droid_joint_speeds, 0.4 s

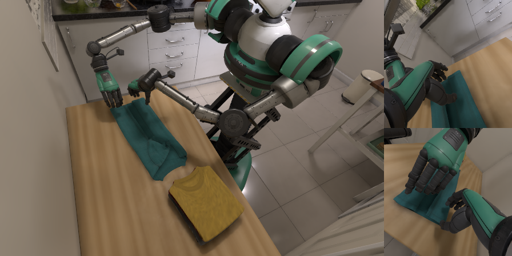R joints 77 51 -79 64 120 -76 -87, 543 -278 851, -1 3 -100, -2 100 3, 45, tips 15 17 124, 21 76 125, 4 78 125, -12 77 121, -28 79 109. L joints 61 -4 -66 73 64 -62 -25, 434 -232 857, 0 -7 -100, -4 100 -7, 61, tips 15 -14 124, 21 -104 125, 4 -77 125, -12 -77 122, -27 -79 109. Torso joints 250. Base. Camera 687 429 1485, -43 -49 -76, -83 55 11

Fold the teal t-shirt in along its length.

[-0.06, -0.02, 0.00, -0.01, 0.02, 0.06, -0.04, 0.67, 0.002, 0.018, 0.000, 0.000, -0.011, 0.000, 0.000, -0.006, 0.000, 0.000, -0.011, 0.000, 0.000, -0.007, 0.000, 0.22, -0.17, -0.33, -0.38, 0.27, 0.26, -0.02, 0.45, 0.000, -0.009, 0.000, 0.000, 0.000, 0.000, 0.000, 0.014, 0.000, 0.000, 0.012, 0.000, 0.000, 0.008, 0.000, 0.000, 0.000, 0.000, 0.000]
